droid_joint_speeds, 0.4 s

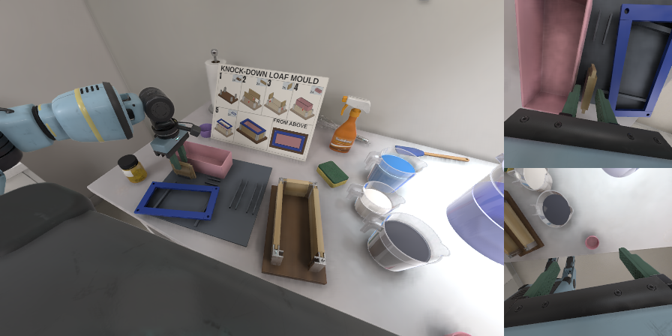R joints 19 122 17 126 129 -87 39, 298 -354 312, 0 0 -100, 0 -100 0, 110. L joints 103 68 -95 101 88 -83 -54, 453 403 77, 0 -1 -100, -100 -5 0, 28. Torso joints 487. Base. Head 20 47. Camera 128 27 510, 64 23 -73, 34 -94 0

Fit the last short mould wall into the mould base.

[0.00, 0.00, 0.00, 0.00, 0.00, 0.00, 0.00, 0.00, -0.06, -0.01, -0.02, -0.02, -0.03, 0.06, 0.00, 0.74, 0.000, 0.000, 0.000, 0.000, 0.00, 0.00]
